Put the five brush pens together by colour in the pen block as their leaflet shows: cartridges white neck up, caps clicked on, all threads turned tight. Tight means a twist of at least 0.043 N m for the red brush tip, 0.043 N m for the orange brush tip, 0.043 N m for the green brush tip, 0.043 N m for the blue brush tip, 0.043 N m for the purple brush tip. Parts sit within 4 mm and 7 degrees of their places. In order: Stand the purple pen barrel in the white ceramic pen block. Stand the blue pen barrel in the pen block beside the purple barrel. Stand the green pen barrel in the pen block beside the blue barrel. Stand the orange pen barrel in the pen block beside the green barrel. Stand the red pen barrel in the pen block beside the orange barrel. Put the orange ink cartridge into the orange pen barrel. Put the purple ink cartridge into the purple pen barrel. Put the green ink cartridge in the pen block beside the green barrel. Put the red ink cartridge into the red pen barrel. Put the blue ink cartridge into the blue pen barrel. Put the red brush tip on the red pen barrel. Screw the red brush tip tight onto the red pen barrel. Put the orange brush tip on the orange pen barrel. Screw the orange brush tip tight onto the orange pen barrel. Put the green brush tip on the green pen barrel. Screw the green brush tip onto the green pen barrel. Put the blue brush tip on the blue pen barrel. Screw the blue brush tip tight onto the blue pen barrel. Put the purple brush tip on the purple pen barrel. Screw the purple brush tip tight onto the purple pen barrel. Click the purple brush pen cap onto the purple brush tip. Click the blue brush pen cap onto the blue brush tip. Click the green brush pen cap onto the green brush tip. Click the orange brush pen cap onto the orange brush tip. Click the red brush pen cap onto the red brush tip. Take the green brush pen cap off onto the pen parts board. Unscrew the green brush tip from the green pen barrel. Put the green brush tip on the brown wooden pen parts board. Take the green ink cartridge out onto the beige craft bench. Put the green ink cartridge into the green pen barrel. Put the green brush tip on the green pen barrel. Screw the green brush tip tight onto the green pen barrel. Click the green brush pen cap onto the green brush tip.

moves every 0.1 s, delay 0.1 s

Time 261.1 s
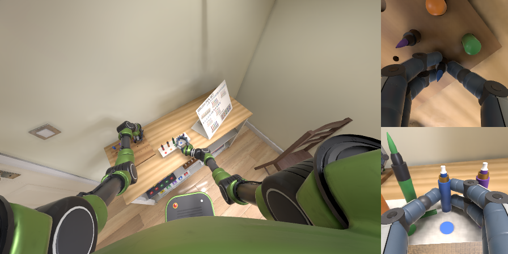C557 R480718365441510580581499559008t500488644i512513646m488513646e549655270 L402727373497600493524507597003t500510644i512488647m488492646e428643282

L504471498
L510463498
L524461498500502500500
L539462497499505500500
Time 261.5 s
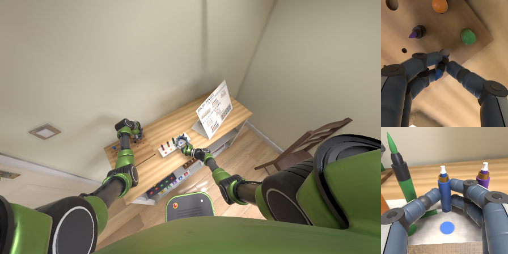C557 R480718365441510580581499559008t500488644i512513646m488513646e549655270 L403718373497600493524507597003t500510644i512488647m488492646e430645279

L553468496499508500500
L561473495498510501500
L566478495498511501500
L568480495498512500500
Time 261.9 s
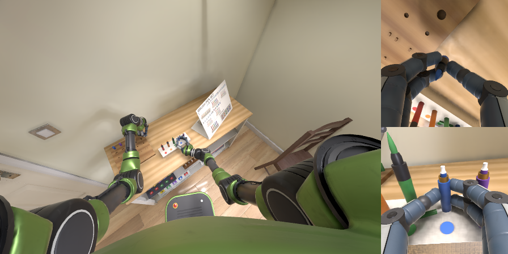C557 R480718365442510580581499559008t500488644i512513646m488513646e549655270 L420706372496600493532508594003t500510644i512488647m488492646e436648274

L568482495499512500500
L568484495499511500500
L568486495499509500500
L568486495499507500500i500511495
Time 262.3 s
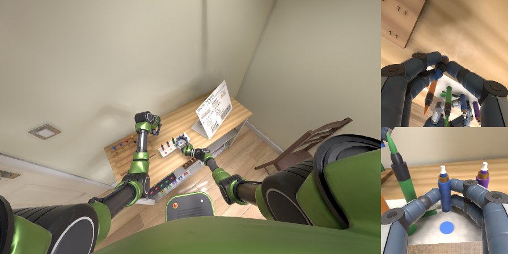C557 R480718365442510580581499559008t500488644i512513646m488513646e548655270 L444699370494599492546510588003t500510644i512488647m488492646e443650272

L565489495
L560493496
L550503496
L539511497
